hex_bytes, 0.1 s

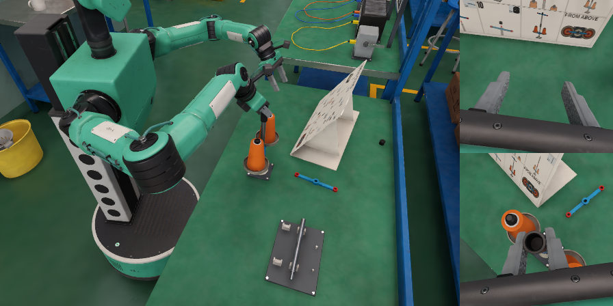R 102 626 815, 52 80 30, 50 0 -87, 23. L 194 711 1106, 44 86 -26, -53 2 -85, 68. Base. Camera 921, -2 71 70, 100 2 0

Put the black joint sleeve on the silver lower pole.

7F57FF816800800800FCB800800800800800800616800800800
